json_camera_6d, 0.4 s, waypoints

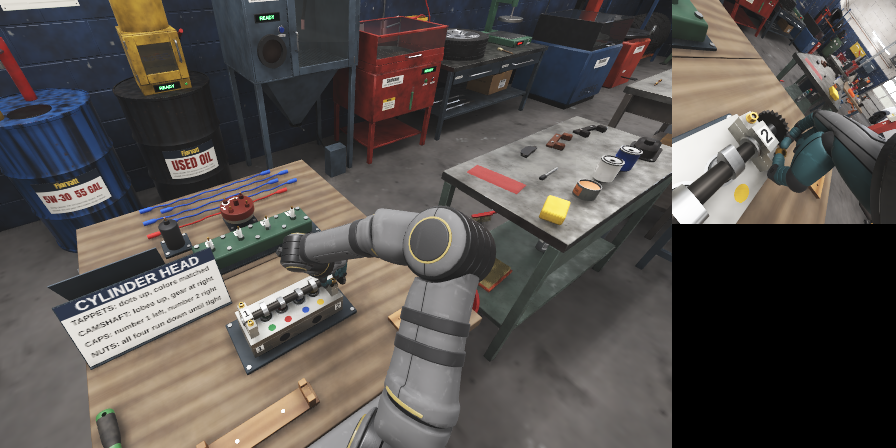R -5 144 816, 0 76 65, 73 -45 52, 3, tips 15 26 91, 16 48 91, 6 37 55. Base. Camera 753, 0 -76 -65
{"arm": {"position": [-0.005, 0.144, 0.816], "rotation": [-0.688, -0.475, 0.549, 0.726, -0.446, 0.523], "gripper": 0.003, "thumb": [0.015, 0.026, 0.091], "index": [0.016, 0.048, 0.091], "middle": [0.006, 0.037, 0.055]}, "base": [0.000, 0.000, 0.000]}

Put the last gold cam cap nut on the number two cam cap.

{"arm": {"position": [-0.004, 0.148, 0.818], "rotation": [-0.402, -0.599, 0.692, 0.916, -0.259, 0.307], "gripper": 0.000, "thumb": [0.015, 0.032, 0.089], "index": [0.016, 0.045, 0.090], "middle": [0.006, 0.038, 0.054]}, "base": [0.000, 0.000, 0.000]}
